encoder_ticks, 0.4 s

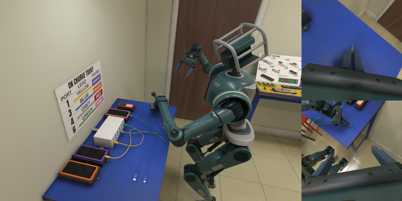R joints 39 70 4 134 -73 98 6, 338 -254 259, 37 44 -82, 77 -64 0, 110. L joints 55 23 -66 98 -124 64 5, 496 -39 16, 29 -53 -79, -87 -49 1, 7. Torso joints 317. Base. Camera 289 1053 782, 18 -83 -52, -97 -24 4
2488,2843,2091,3567,1212,3158,2116,110,2675,2310,1294,3165,642,2777,2104,7,317,0,0,2048

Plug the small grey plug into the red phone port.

2488,2843,2091,3567,1212,3158,2115,110,2715,2293,1317,3180,606,2843,2222,0,317,0,0,2048
